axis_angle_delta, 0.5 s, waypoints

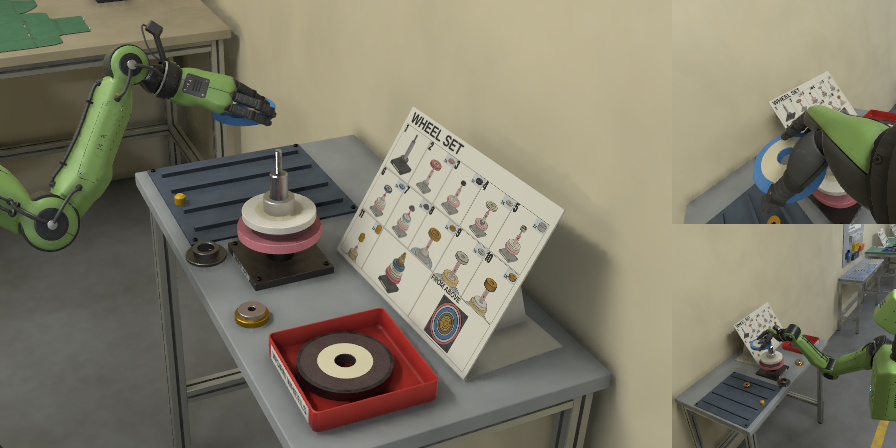R 659 -366 264, 77 17 -62, 29 -95 10, 96, tips 14 -10 123, 21 90 128, 3 113 123, -13 110 120. Base. Camera -304 -1609 930, 60 62 -50, 73 -69 2

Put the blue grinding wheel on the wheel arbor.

position: -1.4 -11.4 -1.5; rotation: 0.01 0.02 -1.00 12.8; gripper: 8.2; thumb: -0.1 2.5 0.3; index: -0.1 -0.1 0.0; middle: 0.1 -1.7 0.3; ring: 0.2 -1.2 0.3
base: 0.0 0.0 0.0
